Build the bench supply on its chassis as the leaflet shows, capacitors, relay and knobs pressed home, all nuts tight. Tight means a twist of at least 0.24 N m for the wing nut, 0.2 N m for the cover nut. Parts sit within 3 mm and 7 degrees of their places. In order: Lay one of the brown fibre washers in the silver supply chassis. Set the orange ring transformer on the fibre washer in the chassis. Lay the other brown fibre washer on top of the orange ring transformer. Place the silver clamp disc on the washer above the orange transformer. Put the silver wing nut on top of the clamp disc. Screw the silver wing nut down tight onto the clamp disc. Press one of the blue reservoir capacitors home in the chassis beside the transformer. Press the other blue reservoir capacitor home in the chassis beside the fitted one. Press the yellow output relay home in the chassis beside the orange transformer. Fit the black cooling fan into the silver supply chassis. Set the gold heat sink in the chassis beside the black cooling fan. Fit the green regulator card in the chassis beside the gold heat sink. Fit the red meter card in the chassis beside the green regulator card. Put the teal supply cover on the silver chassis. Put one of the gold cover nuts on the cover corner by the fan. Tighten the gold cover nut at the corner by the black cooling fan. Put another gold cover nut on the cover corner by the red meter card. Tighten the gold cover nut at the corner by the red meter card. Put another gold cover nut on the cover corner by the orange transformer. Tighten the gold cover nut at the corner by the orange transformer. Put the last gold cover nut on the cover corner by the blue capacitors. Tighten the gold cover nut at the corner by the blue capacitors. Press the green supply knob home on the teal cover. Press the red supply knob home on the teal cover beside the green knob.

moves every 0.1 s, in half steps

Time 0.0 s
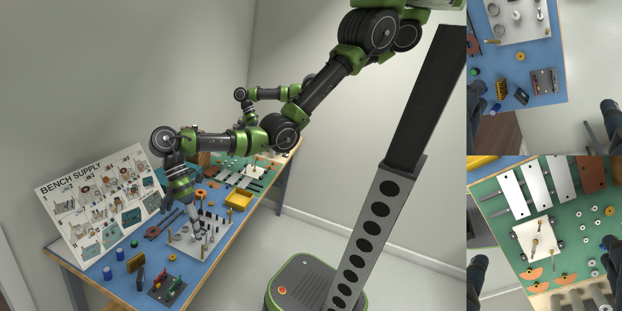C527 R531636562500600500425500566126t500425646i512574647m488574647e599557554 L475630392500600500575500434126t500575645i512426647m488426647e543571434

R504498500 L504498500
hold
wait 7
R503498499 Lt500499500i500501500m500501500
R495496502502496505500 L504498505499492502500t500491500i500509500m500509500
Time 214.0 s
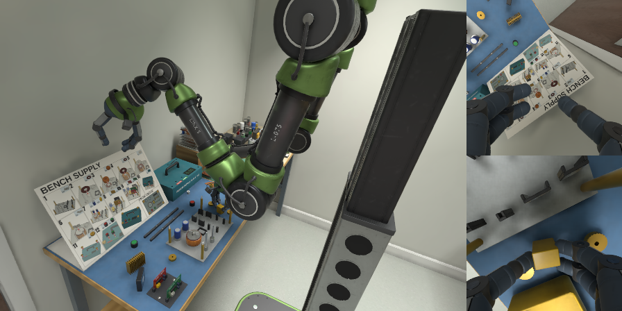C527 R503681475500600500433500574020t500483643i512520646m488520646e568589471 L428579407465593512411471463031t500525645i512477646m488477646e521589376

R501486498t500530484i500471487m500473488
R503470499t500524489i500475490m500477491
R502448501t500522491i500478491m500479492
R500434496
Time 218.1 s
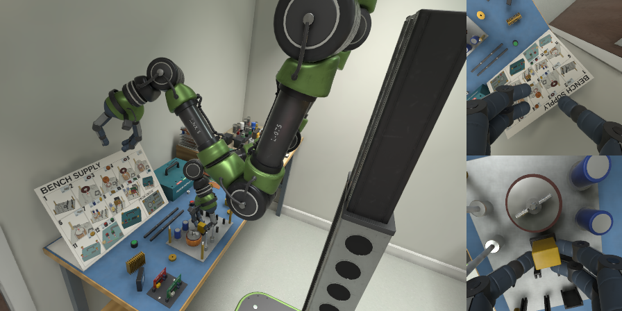C527 R486678441493600501417494555016t500483643i512520646m488513644e553586463 L428579406465593512411471463031t500525645i512477646m488477646e521589376

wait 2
R503506499
R503510499
R503512499
R503514499
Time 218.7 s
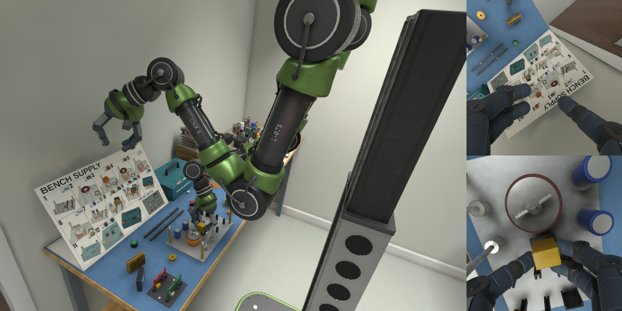C527 R486678441493600501417494555016t500484643i512520646m488513644e553585463 L429579407465593512411471463031t500525645i512477646m488477646e521589376

hold
Rt500529484i500466482m500481491
Rt500531482i500470487m500479490
hold
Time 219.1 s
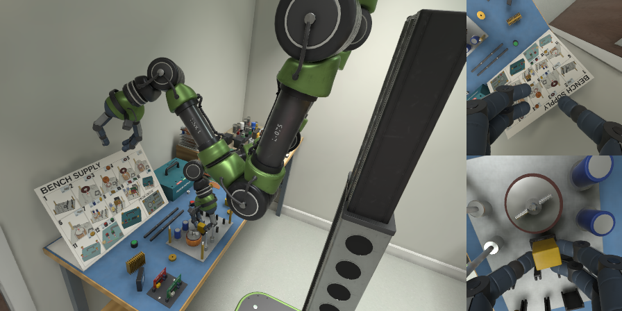C527 R486678441493600501417494555016t500484643i512521646m488513644e553585463 L429579407465593512411471463031t500525645i512477646m488477646e521589376

hold
R502514501
R502518501
hold
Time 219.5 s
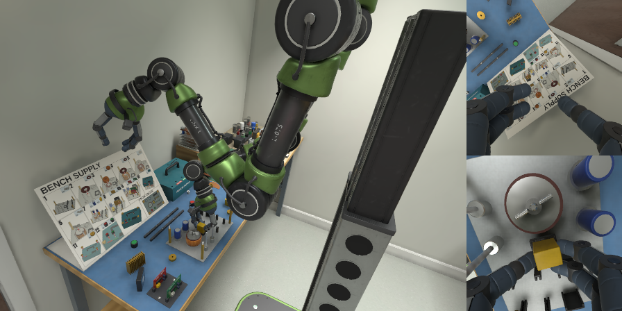C527 R486679441493600501417494555015t500485642i512522646m488513644e553585463 L429579407465593512411471463031t500525645i512477646m488477646e521589376

hold
hold
hold
R504520500
R505522498
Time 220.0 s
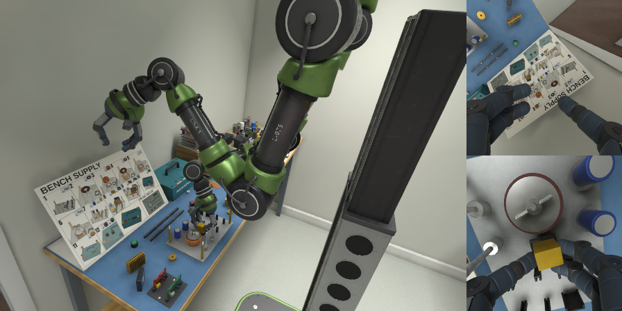C527 R486679441493600501417494555015t500486641i512522646m488513644e552585463 L429579407465593512411471463031t500525645i512477646m488477646e521589376

hold
hold
hold
hold
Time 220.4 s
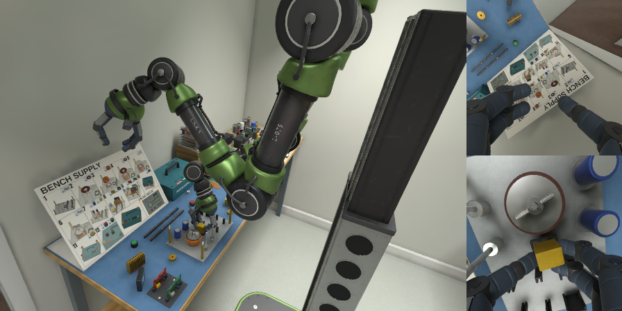C527 R487680441493600501417493555014t500487641i512523647m488513644e553585463 L429579407465593512411471463031t500525645i512477646m488477646e521589376

R505520498
R505524498
R506524497
hold
R505524498
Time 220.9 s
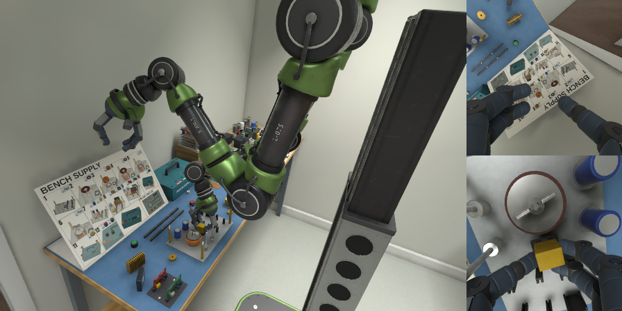C527 R487680441492600501417493555014t500487641i512523646m488513644e553585463 L429578407465593512412471463031t500525645i512477646m488477646e521589376

hold
hold
R505524498
R505528498
hold
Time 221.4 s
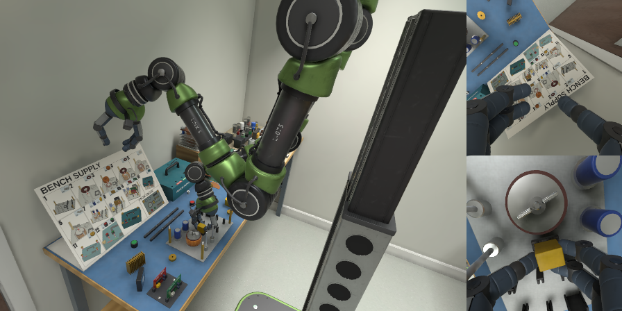C527 R487680441492600501417492555014t500487640i512523646m488513643e553585463 L429578407465593512412471463031t500525645i512477646m488477646e521589376

hold
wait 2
R503516499
R502506501t500527486
R500500500
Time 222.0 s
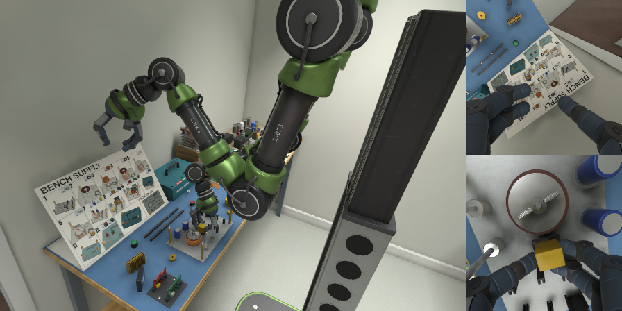C527 R487680441492600501417492555013t500487640i512523646m488512643e554586463 L429578407465593512411471463031t500525645i512477646m488477646e521589376

R500496500
R501496498
hold
Rt500528483
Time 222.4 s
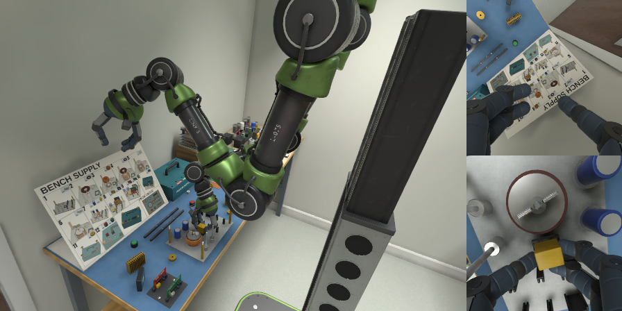C527 R487680441493600501417493555014t500487641i512523646m488511644e554586463 L428579407465593512411471463031t500525645i512477646m488477646e521589376

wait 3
Rt500515493i500482495m500490496
R500500500t500500501i500499500m500499500
R499496502t500499500i500501500m500501500
R496492502t500498500i500502500m500502500
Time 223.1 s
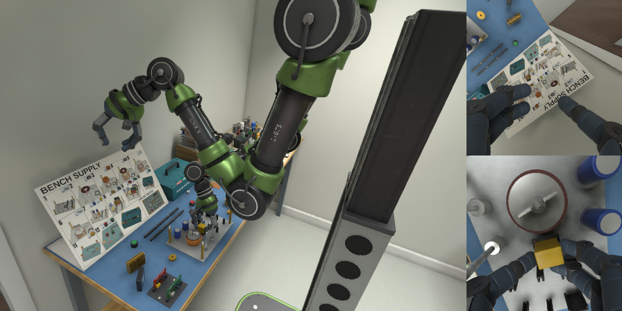C527 R487680441493600501417494555018t500484642i512525647m488513645e553586463 L429578407465593512411471463031t500525645i512477646m488477646e521589376

R495488502t500497500i500503500m500504500
R495480502t500492501i500506500m500512501
R496466500t500489502i500504500m500516501
R498452499t500488503i500501500m500517502
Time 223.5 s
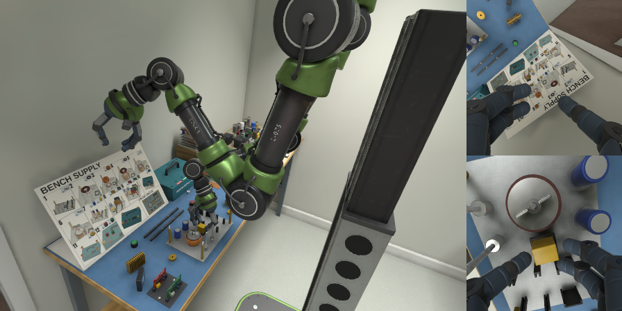C527 R486676441493600501417494555035t500475644i512530647m488524645e554586463 L428579407465593512411471463031t500525645i512477646m488477646e521589376

R503450499t500493502m500513501
R504456500t500498501m500503501
R503470502m500498500
hold
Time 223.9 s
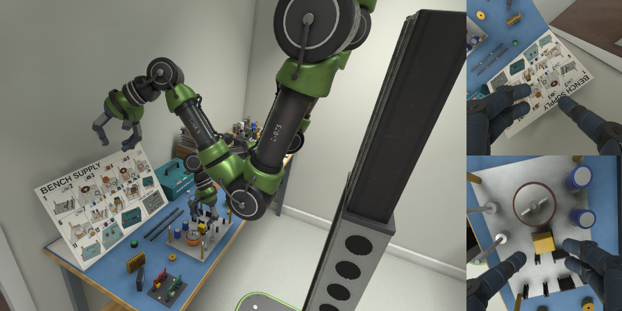C527 R486670441493600501416494555042t500471645i512529647m488530646e557587464 L428579406465593512411471463031t500525645i512477646m488477646e521589376

Rm500498500
hold
R503500499t500499500
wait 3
R503500499
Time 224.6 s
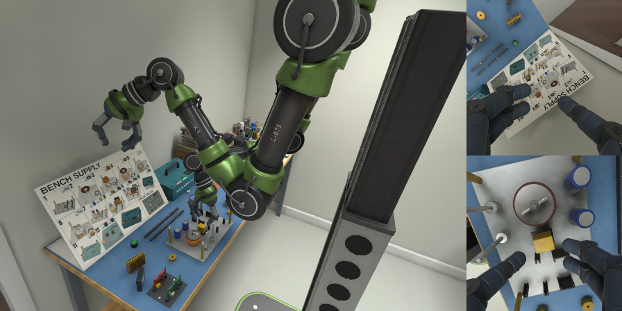C527 R486669441493600501417494555042t500470645i512529647m488529646e557587464 L428579407465593512411471463031t500525645i512477646m488477646e521589376

hold
hold
R502486513502508501500 L505514496498502499500m500499500
R502470529501516503500 L509534492498504496500
R503444552502530505500 L514564483495506493500
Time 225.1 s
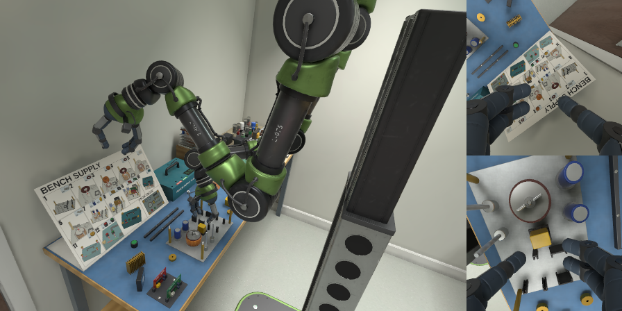C527 R486667444493600502419493559042t500470645i512529647m488529646e558587464 L429582406466593512411472465031t500525645i512477646m488476646e522589376

R503422573501540507500 L520588477494508490500
R503406589501550510500 L523608472493510489500
R503398596500554512500 L525620468493510489500
R504396599500558512500 L526626466492510486500
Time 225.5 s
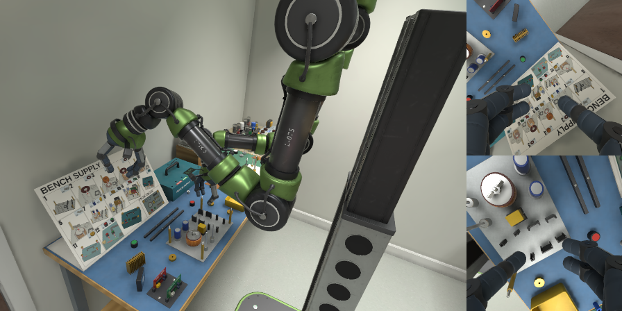C527 R486652457488599504438489578042t500470645i512529647m488529646e567589468 L432599401473596510407476471031t500525645i512477646m488476646e532591370

R501394599499558513500 L527628465492512486500
R501394599499560513500 L525628464492512486500
R501394599498560515500 L527628465492512486500
R502396598497560517500 L527628465493512487500
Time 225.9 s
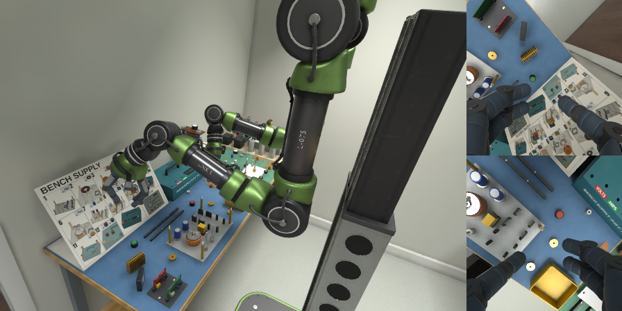C527 R486635473482598508468487594042t500470645i512529647m488529646e574590470 L436620395481598507404483478031t500525645i512477646m488476646e541591367

R501396599497558517500 L526628466493512487500
R501396599496558516500 L525628464493512487500
R501394599496556516500 L526628466492512486500
R501392599494556515500 L524628465493512484500
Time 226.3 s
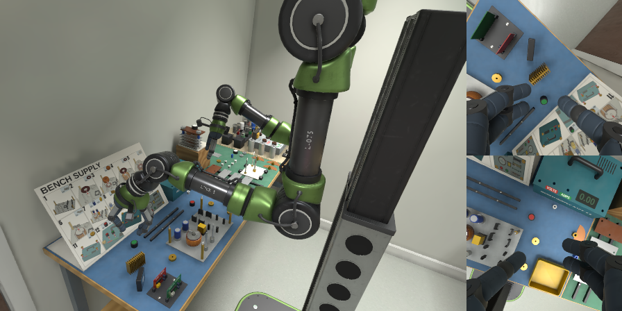C527 R486618490477597512501488599042t500470645i512529647m488529646e576590471 L440641390489599504402490485031t500525645i512477646m488476646e546590365

R501392599494556515500 L524626465494512485500
R503392600494554515500 L524622465494510485500
R503392600491554516500 L523612467495510488500
R503392600491552516500 L519592474496508491500
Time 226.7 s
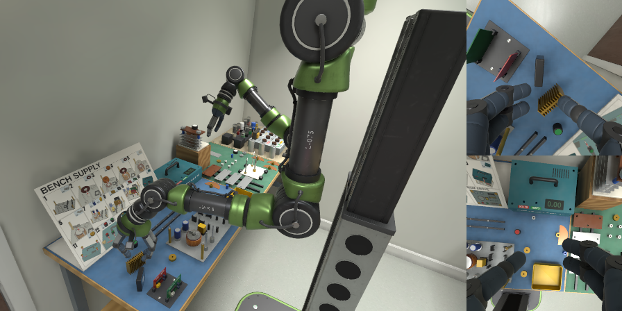C527 R486601506473595515531494595042t500470645i512529647m488529646e572590475 L443660384498600501400498491031t500525645i512477646m488476646e546590366

R503392600491552516500 L515568481497506494500
R502396598491552516500 L509538489
R502402591491550516500
R502420574492540514500
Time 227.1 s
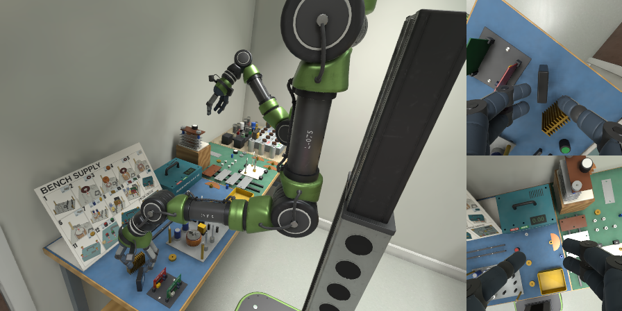C527 R486587520470594518554501584042t500470645i512529647m488529646e566588483 L445667383500600500400500493031t500525645i512477646m488476646e545590367

R503438555494530510500 L503500499
R503464531 L503500499
hold
hold
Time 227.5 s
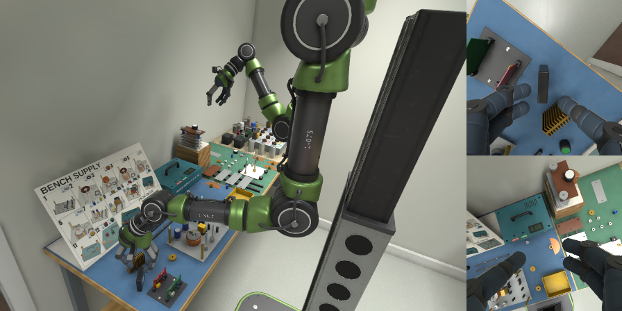C527 R486579527468593519565506576042t500470645i512529647m488529646e563586487 L445667383500600500400500493031t500525645i512477646m488476646e545590367

hold
R503498499
hold
R503498499
hold
R501496498
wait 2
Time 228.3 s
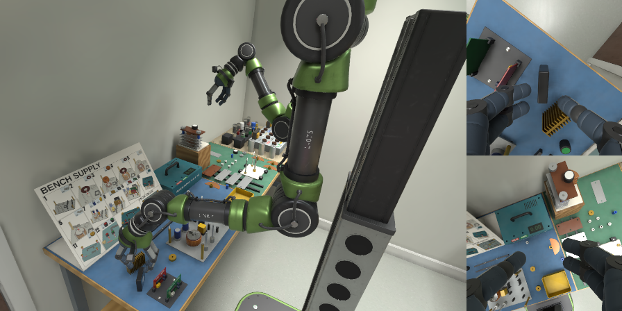C527 R486578527468593519565506576042t500470645i512529647m488529646e562586487 L445667383500600500400500493031t500525645i512477646m488476646e545590367

hold
hold
L504516498500496500500
L504532498500492500500
L505544498500492500500
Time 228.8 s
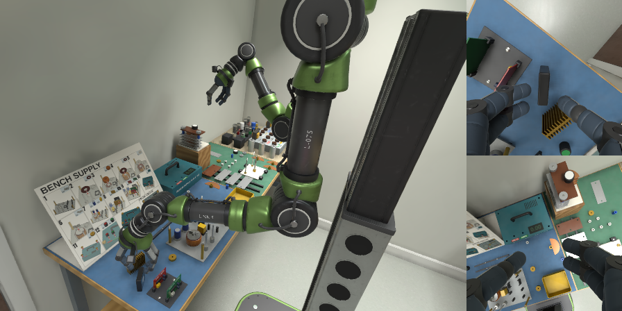C527 R486578527468593519565506576042t500470645i512529647m488529646e562586487 L445668383500600500400500492031t500525645i512477646m488476646e544590367

L503546499500494500500
L503540499
L501530498
L501518498
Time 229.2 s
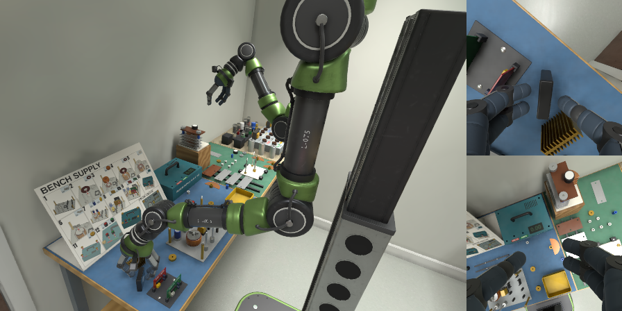C527 R486578527468593519565506576042t500470645i512529647m488529646e562586487 L445676382500600500401500489031t500525645i512477646m488476646e542591367

hold
hold
L503500499
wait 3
Lt500497500i500504500m500503500
